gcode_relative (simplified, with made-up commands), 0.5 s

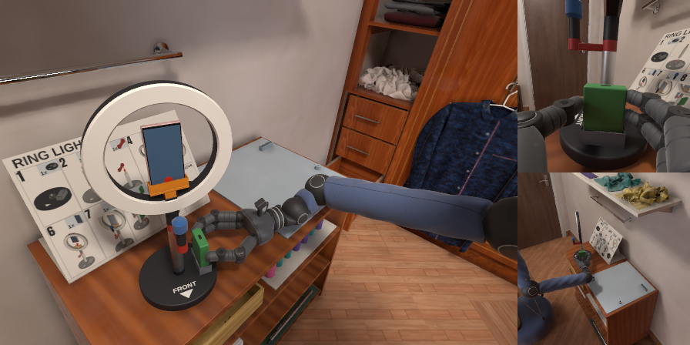R 653 -196 82, 40 92 2, 92 -40 0, 55, tips 0 -39 176, 15 39 178, -15 39 178. Base. Camera 305 154 617, 44 -70 -56, -82 -57 7

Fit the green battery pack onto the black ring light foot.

G91 G1 X0.0 Y0.0 Z0.0 A0.0 B0.0 C0.0 S71.9
M100 (thumb) 0.0 -13.7 1.1
M100 (index) 0.0 12.4 0.8
M100 (middle) 0.0 11.8 0.8
